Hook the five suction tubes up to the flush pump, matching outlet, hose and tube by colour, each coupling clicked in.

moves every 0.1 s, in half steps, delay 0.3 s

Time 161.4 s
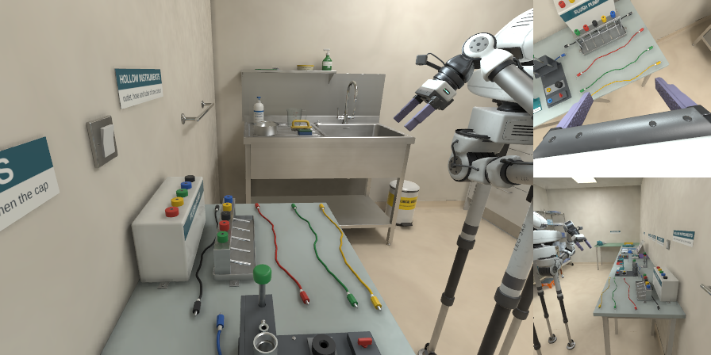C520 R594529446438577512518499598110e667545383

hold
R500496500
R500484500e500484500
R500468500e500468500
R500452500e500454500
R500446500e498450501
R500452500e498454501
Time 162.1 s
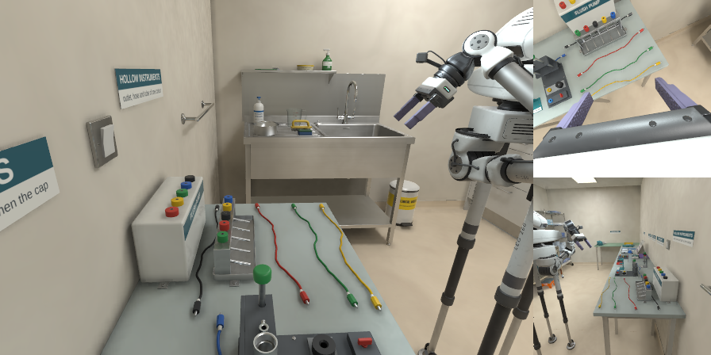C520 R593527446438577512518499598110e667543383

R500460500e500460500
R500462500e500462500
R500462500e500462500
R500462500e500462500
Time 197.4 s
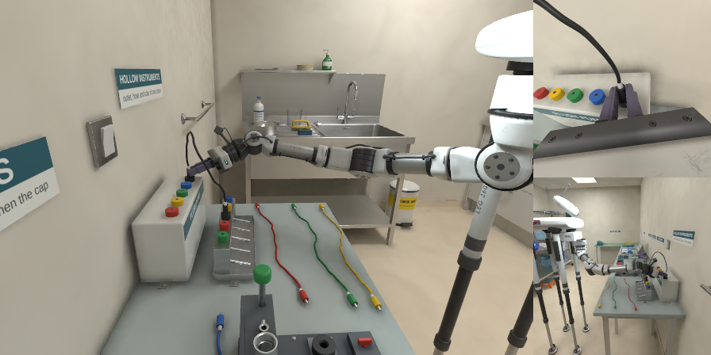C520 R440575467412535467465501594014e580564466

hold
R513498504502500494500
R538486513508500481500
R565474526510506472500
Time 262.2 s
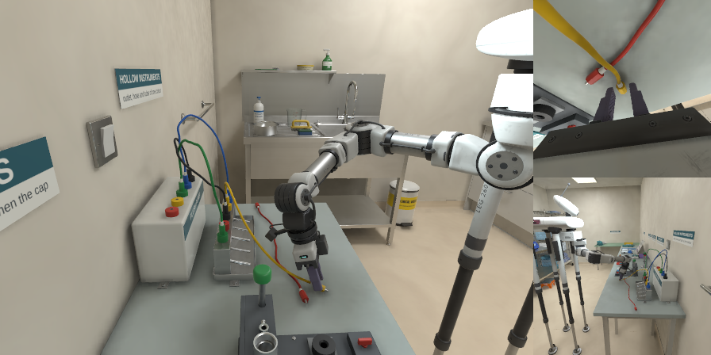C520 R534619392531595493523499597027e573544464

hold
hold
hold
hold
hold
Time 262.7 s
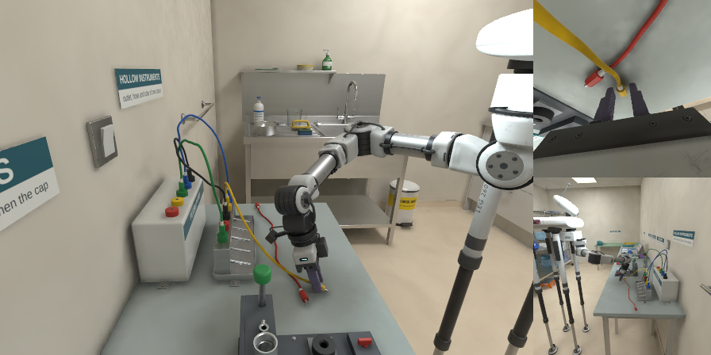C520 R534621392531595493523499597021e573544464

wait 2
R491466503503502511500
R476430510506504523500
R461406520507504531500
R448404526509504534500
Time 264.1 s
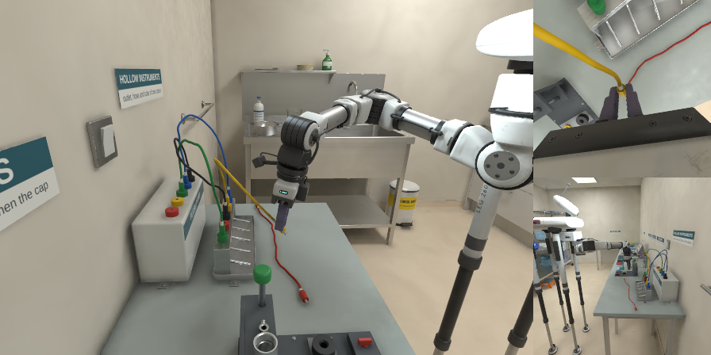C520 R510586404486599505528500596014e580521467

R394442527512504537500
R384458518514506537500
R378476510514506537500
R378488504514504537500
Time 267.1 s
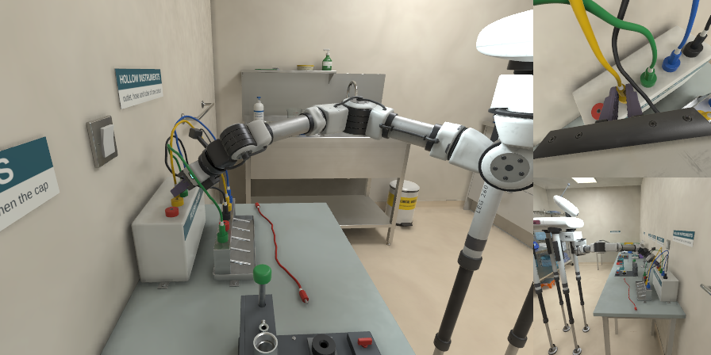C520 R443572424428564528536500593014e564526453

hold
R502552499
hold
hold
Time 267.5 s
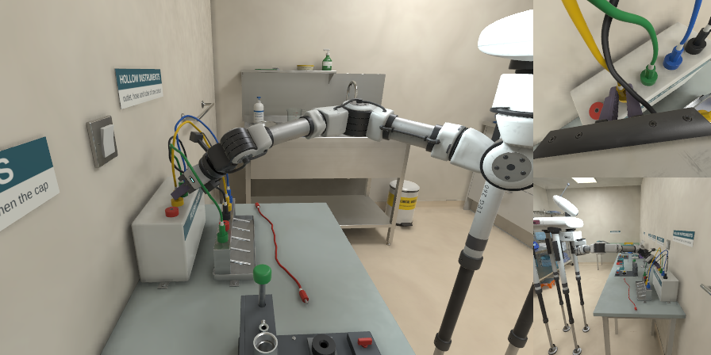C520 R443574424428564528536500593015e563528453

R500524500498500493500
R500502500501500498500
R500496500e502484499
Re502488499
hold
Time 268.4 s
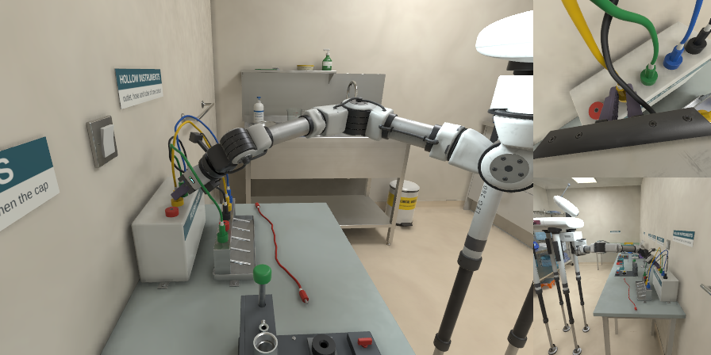C520 R443574424428564528536500593014e564526453

hold
hold
hold
R516490494501500498500
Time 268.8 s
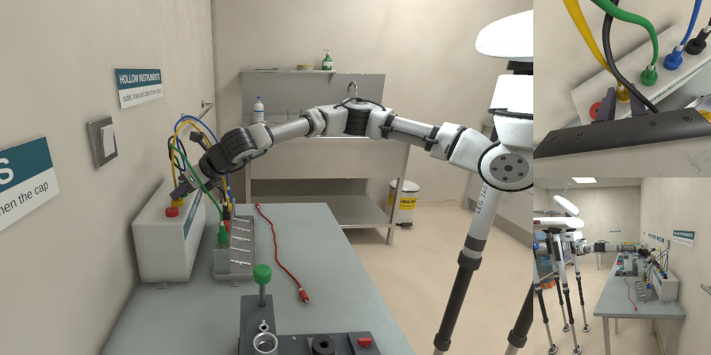C520 R443574424428563528536500593027e564526453

R543470481501498498500
R570456468498492493500
R590456462496484486500
R602462457495478482500
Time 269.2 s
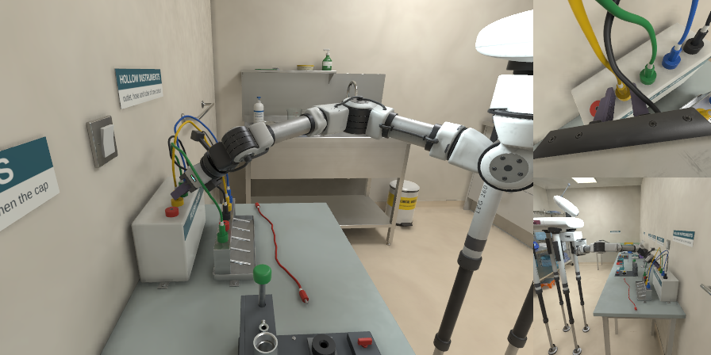C520 R445572423428564528536500593026e564525453

R605468454494474479500
R604472460494472477500
R598476473495470476500
R585484496497468474500
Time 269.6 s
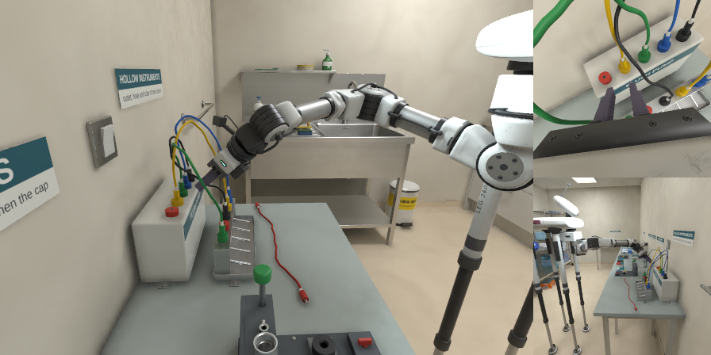C520 R464564415431571517524500597026e574517460

R565494521497466474500
R547502547499466475500
R531510565501466475500
R524514574502466478500
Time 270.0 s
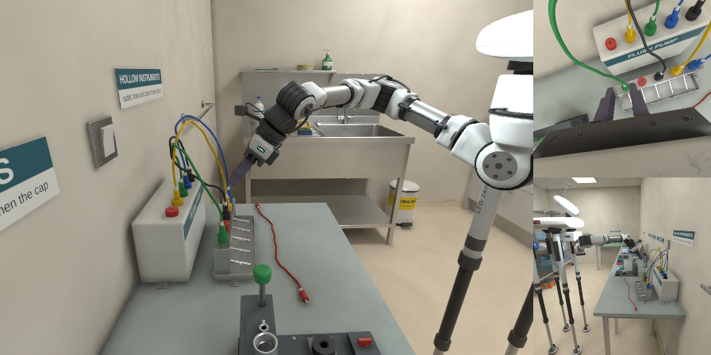C520 R483559412442582502503499600026e586513468

R521516577502464478500
R520514579504464478500
R522514580506466479500
R522514580510466480500
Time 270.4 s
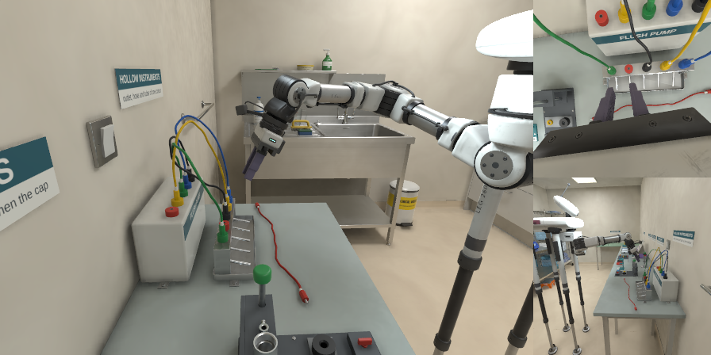C520 R490561425458590491479500598026e593517474

R522514582510466480500
R520514581512466481500
R520512581512466481500
R519512583514466481500
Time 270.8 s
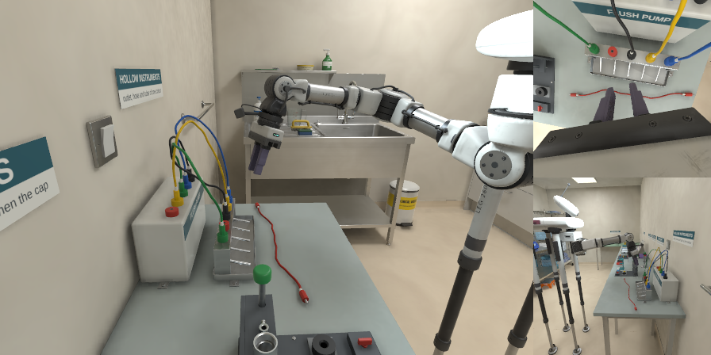C520 R494564442474596487455500589026e595521476

R521512585516466482500
R521512585517466484500
R519512583517466486500
R519512583517466486500
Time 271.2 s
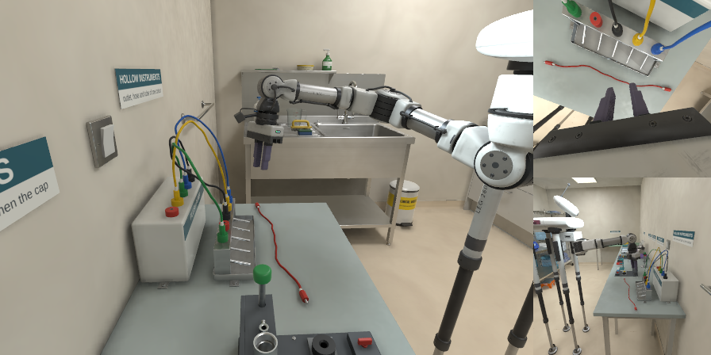C520 R498567459491599491435501576026e593521475

R517514584519464487500
R516516582520464487500
R513522577520466489500
R507530567521466492500
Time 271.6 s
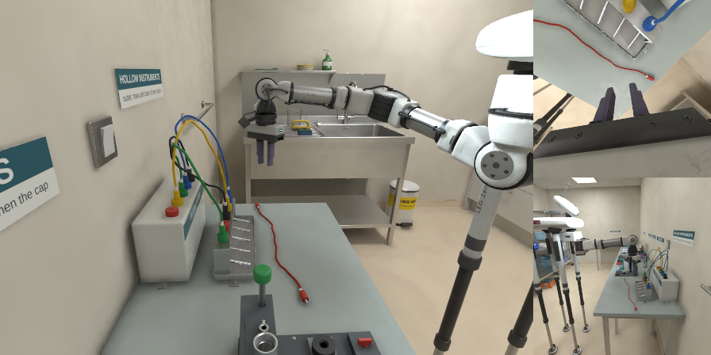C520 R502569477502600502418500558026e591521474

R502538557521466492500
R495550546521466494500
R489560536523466494500
R484570527522466496500
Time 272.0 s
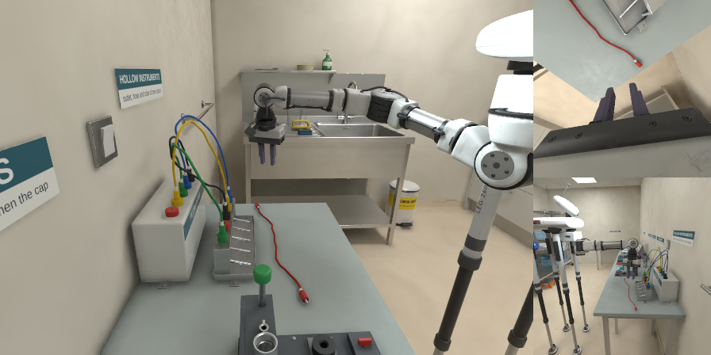C520 R504574492507598518406500535026e590521473

R480574519521466498500
R478576517521466498500
R474576517523466500500
R472572519522468502500
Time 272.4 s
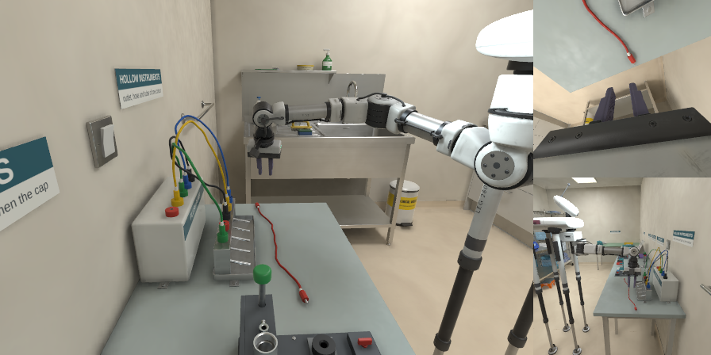C520 R501587499504594534401500511026e589525474

R472566517520470504500
R480546513514478502500
R489522507506488500500
R497504503502496501500
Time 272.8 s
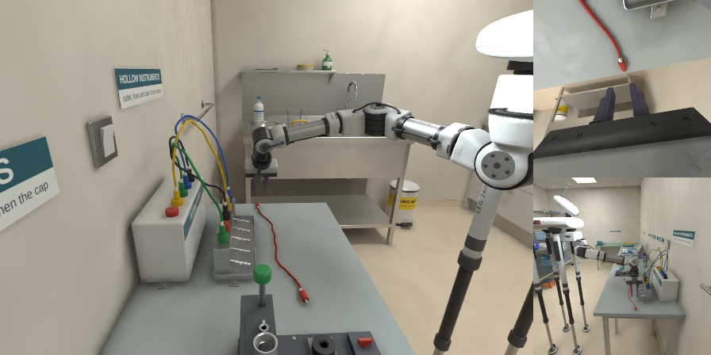C520 R496603503494587548401500488026e588531474

hold
hold
hold
R503522505510500503500
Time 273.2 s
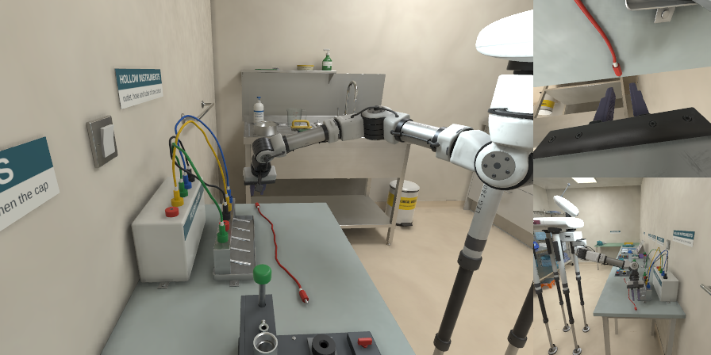C520 R494607504490585551402500480026e588534474

R503544511520498504500
R503556511522496504500
R502552509518498503500
R501544502
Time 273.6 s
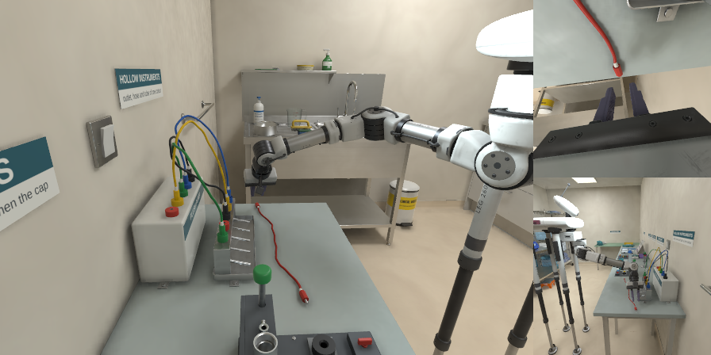C520 R494610505489583555402500480026e588534474

R499532502
R500518500
hold
R500500500
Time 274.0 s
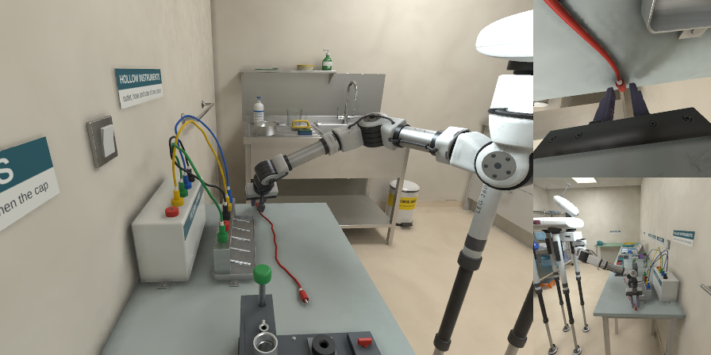C520 R494620507486576563402500478026e586539473

R500500500500500500474
hold
hold
hold
hold
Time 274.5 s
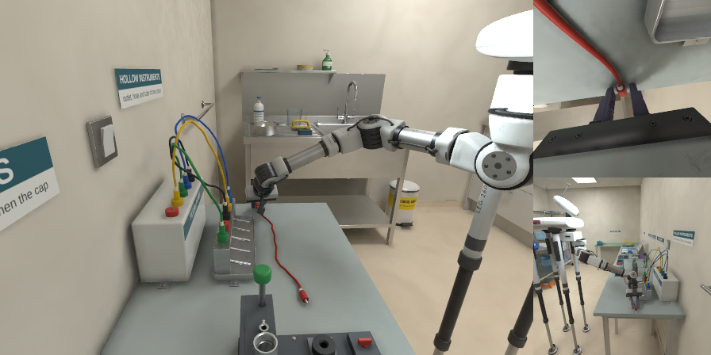C520 R495621507486576563402501478026e586541473

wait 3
R506466493494506500500
R514430487486512498500
R526406474478516496500e522454511
R536406463476520497500
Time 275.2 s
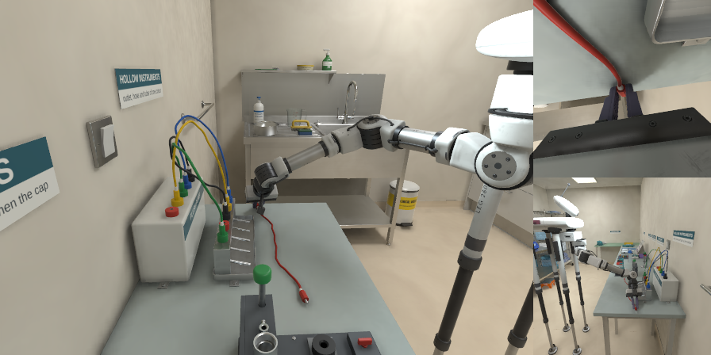C520 R495621507486576563402501478015e586541473

R550412450476520497500
R560422438476520497500
R566428432475520499500
R567430430475520499500
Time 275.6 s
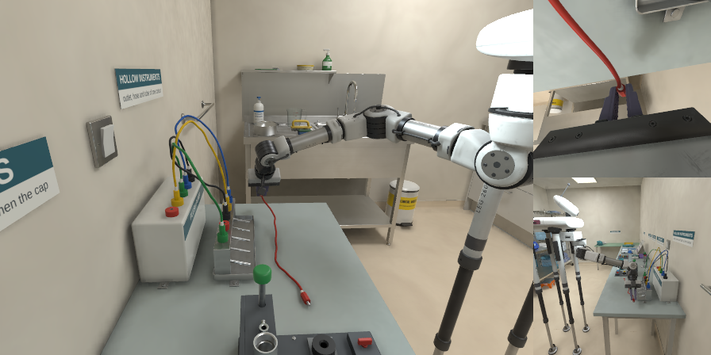C520 R499605502494584554401500489015e590532475

R567432430477520500500
R567432428477520500500
R567432428477520501500
R567432430476518503500
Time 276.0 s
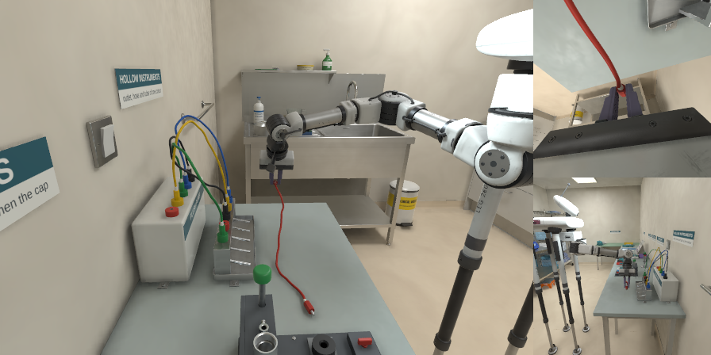C520 R511591491500591541400499501015e601522478

R567432430476518503500
R565432427476520503500
R565430427476520503500
R565430429476520505500
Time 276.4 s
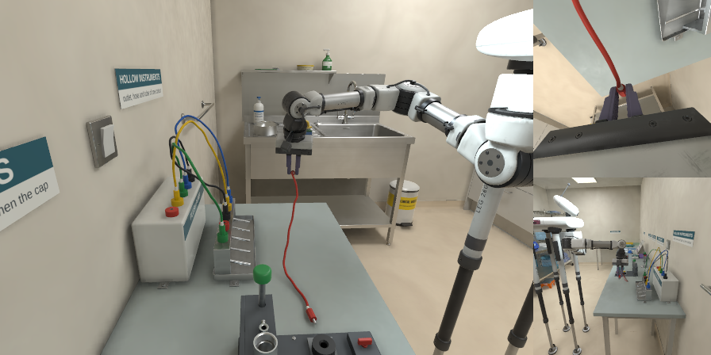C520 R526575474503597524401499516015e613515480

R565430429476518505500
R563430429477518508500
R563428429477520508500
R563428429477520508500
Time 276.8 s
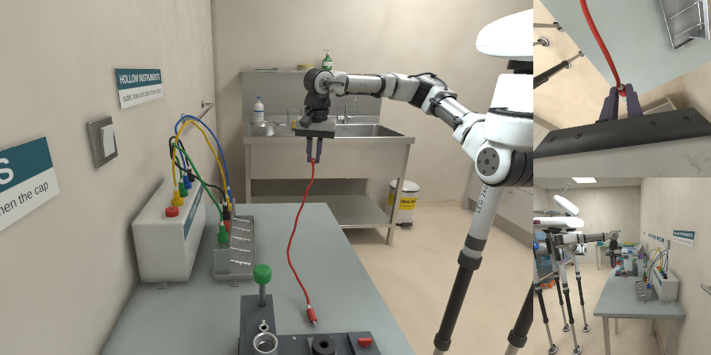C520 R540561460502600507404500529015e625510481

R563428429479520508500
R562430431478518510500
R560428430478518510500
R560428430478520512500
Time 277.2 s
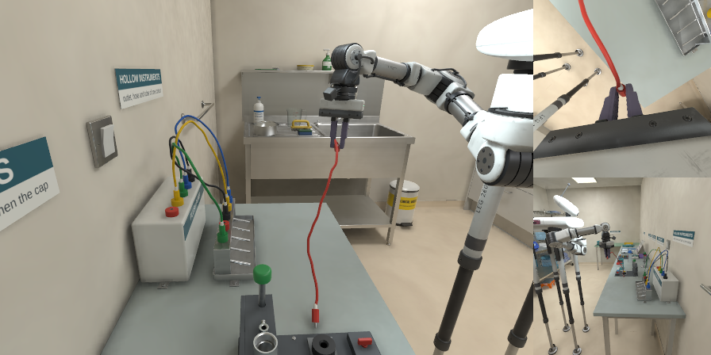C520 R553546445496600492409500542015e638507480

R558428430478520512500
R549434433477520514500e547512491
R504468451479522515500e510528507
R454506472479522515500e482534518
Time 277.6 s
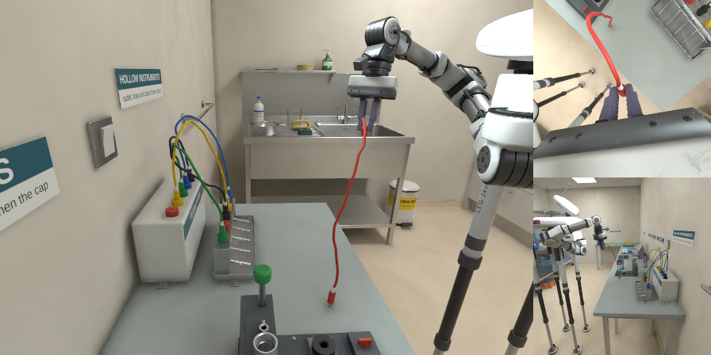C520 R564532433488597480415500552015e651506477

R417538492482518511500e469526520
R404552507488514511500
R400560514490512512500
R399560516490512512500
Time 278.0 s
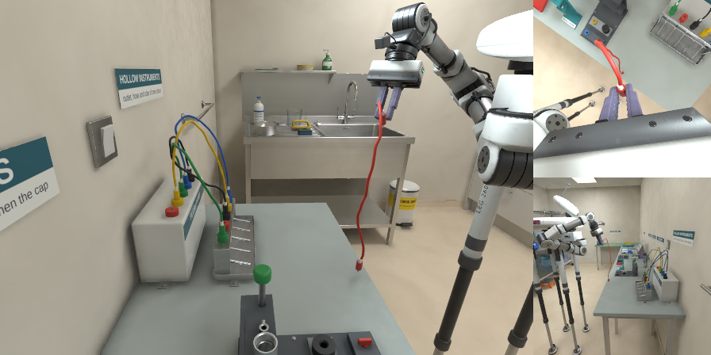C520 R569523421475592469423500564015e655510478

R397560516490514512500
R397560516492514512500
R397560516492514512500
R399560516492514512500
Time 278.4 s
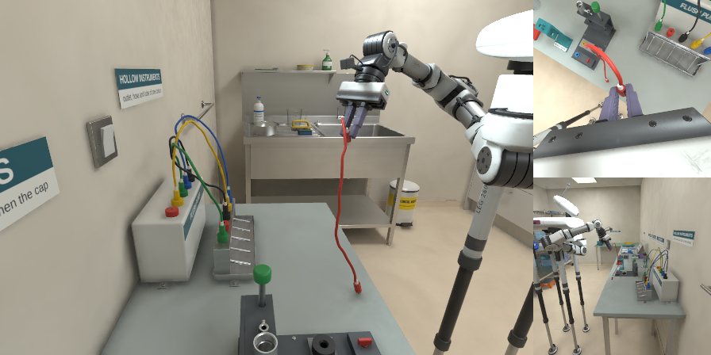C520 R550534422466587464430502571015e646514481

R399560516492514512500
R399562516492514512500
R397562516492512512500
R397560518492512512500
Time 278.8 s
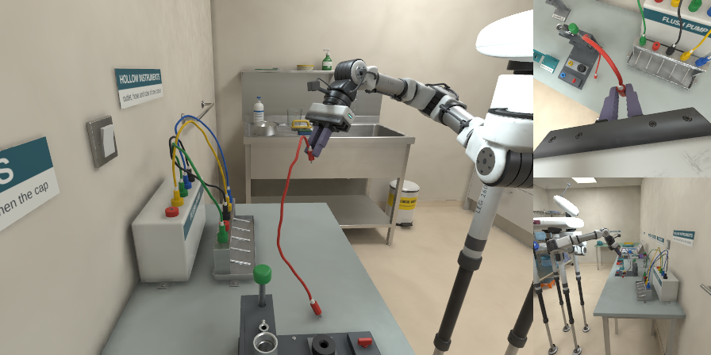C520 R527548425455581463438501578015e634519484

R399560518494514513500
R399560518494514513500
R402558515494514513500
R405558510494512513500
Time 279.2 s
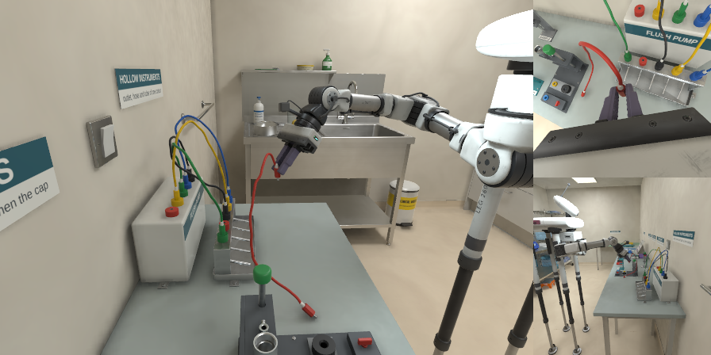C520 R506561428446575462444501583015e621527484

R416554500495510511500
R428546491495510509500
R440538484498508508500
R451532481498506506500
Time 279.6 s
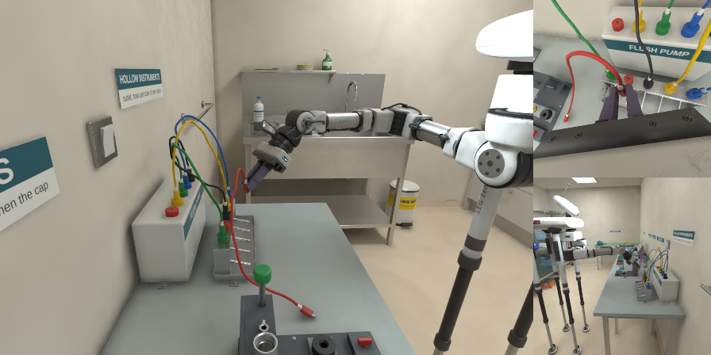C520 R486573430437569464452501588015e608535483

R470522489
R488508497
hold
hold
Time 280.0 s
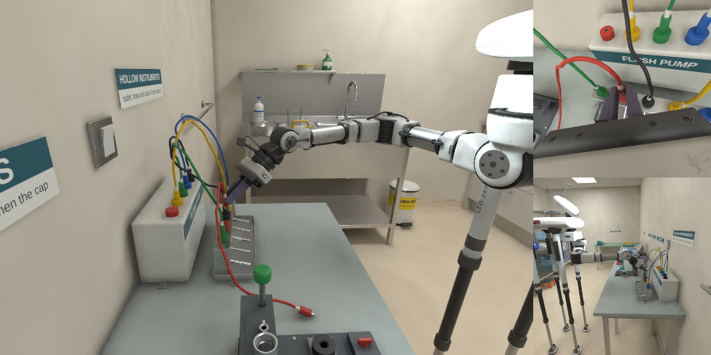C520 R473582427432565466456501590015e598540479

hold
hold
hold
R504508495499500502500
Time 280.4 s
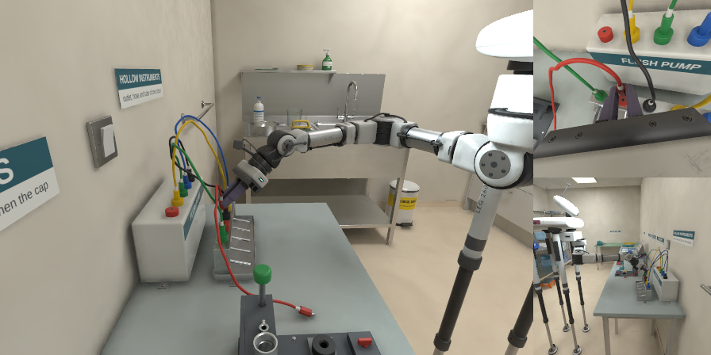C520 R472583427431565467457500590015e597541479

R507518492
R509522492
R506520495
R502520499
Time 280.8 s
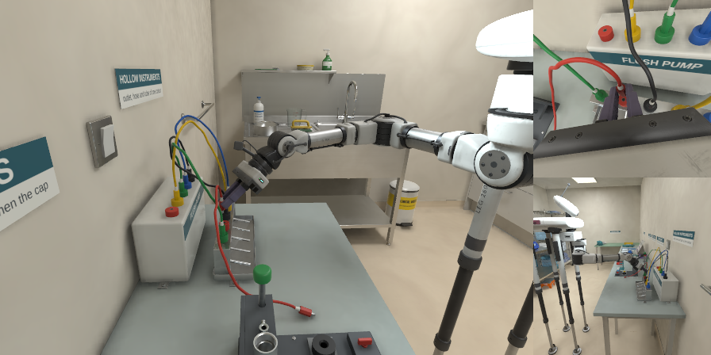C520 R472584426431564466457500590015e597541479

R500520500
R500522500
R500522500
R500526500501500498500
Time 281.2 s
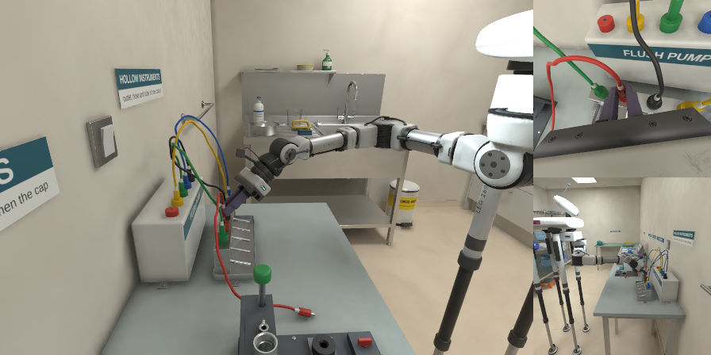C520 R473588425431564466457500590015e598543479

R499534502504500495500
R499544502505500491500
R501554502
R501554502503502488500
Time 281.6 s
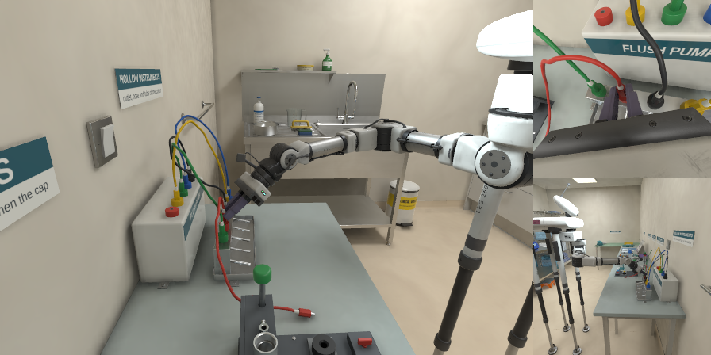C520 R473591425430563466456500590015e598545479

hold
hold
R502548501
R501550502
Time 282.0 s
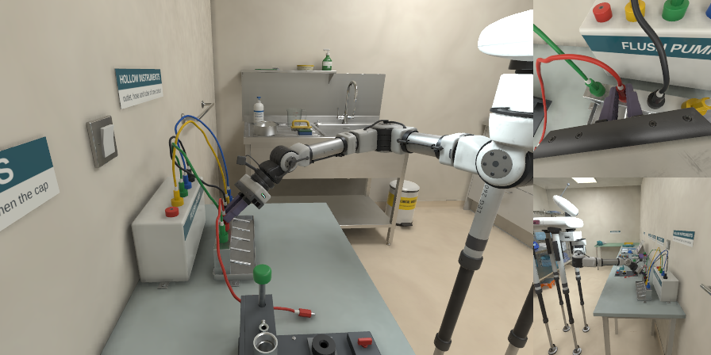C520 R473593425430563467457499590015e597546479

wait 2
R500524500502500494500e496492499
R500500500499500498500
R500494500
hold
R500494500500500500500
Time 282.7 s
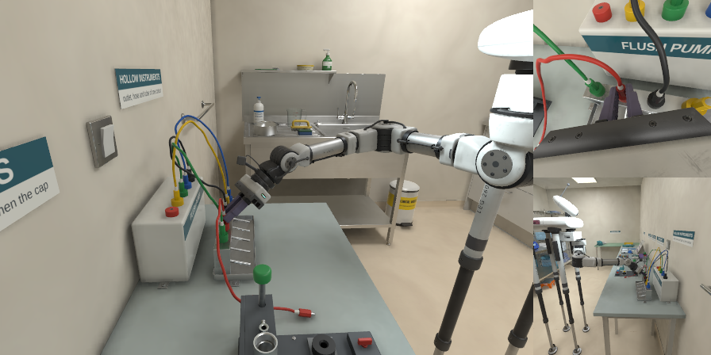C520 R473593425430563467457499590015e597546479

hold
R500494500499500502512
hold
hold
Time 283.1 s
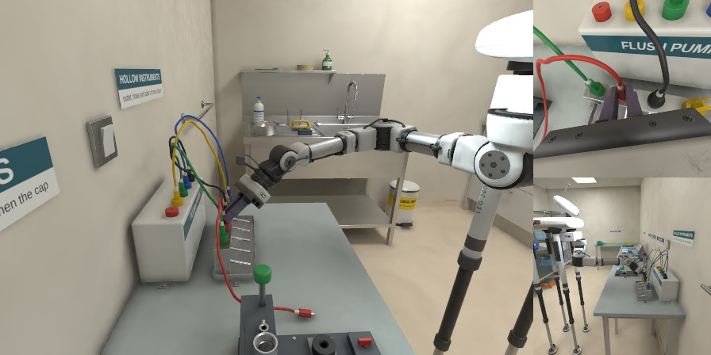C520 R473593425431564467457500590015e597545479

hold
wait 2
R505502504
R525484514501500498500
R551462524502500494500
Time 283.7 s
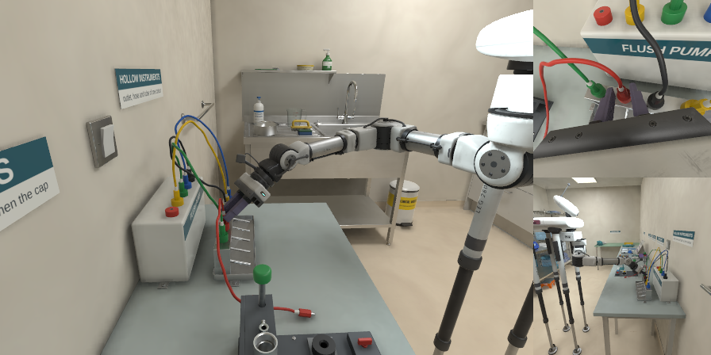C520 R473591425430563467457500590027e598544479

R575450535506502487500
R586452534510506480500
R586468511513508470500
R580486478512510466500
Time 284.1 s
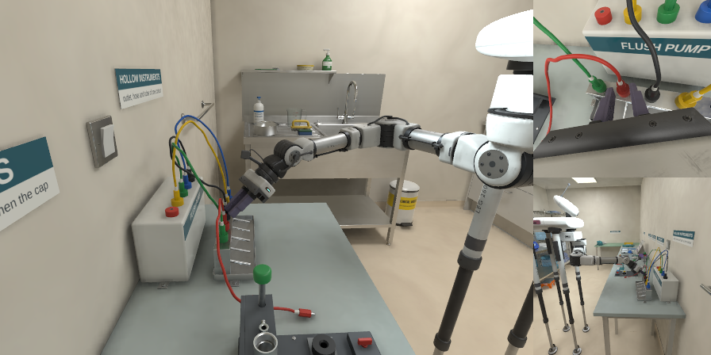C520 R478588428431565467457500590027e602541481

R564508440512512466500
R550526415512512466500
R542534402512512466500
R538536399510512467500
